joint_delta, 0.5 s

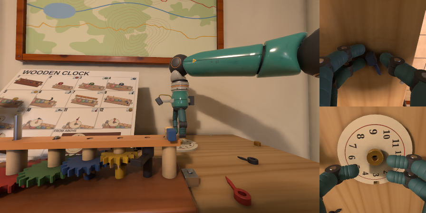R joints 96 39 -64 73 -91 99 -119, 550 -97 32, 0 0 -100, 99 -12 0, 34, tips 0 -26 130, 12 25 131, -12 25 131. L joints 56 109 -48 117 103 -78 23, 356 444 17, 5 3 -100, -100 8 -5, 20, tips 0 19 145, 12 -19 146, -12 -18 147. Torso joints 474. Base. Camera 197 -6 123, 100 -6 2, -6 -100 0

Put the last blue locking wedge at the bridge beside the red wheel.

R501501500501500500501499t500499501i500500500m500500500 L502503503500505497499490t500496500i500504500m500506499 B500500500
